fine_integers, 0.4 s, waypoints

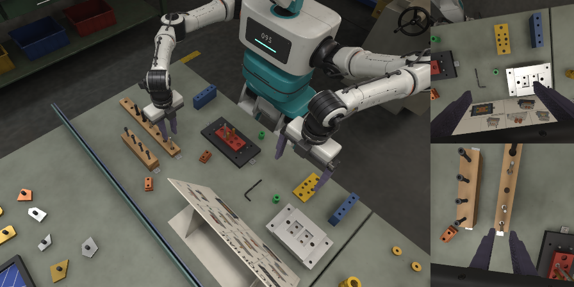R 572 -51 119, 0 1 -100, -100 0 0, 30. L 435 393 261, 0 0 -100, 0 100 0, 128. Base. Camera 893 542 983, -39 -42 -82, -74 67 1
57214,-5140,11928,-22200,22206,133,2974,43472,39302,26133,-16,31406,3,12800,0,0,0

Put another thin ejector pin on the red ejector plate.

57345,-5187,8704,-22238,22069,-16,2974,43465,39307,26127,-17,31408,0,12800,5,-3,2
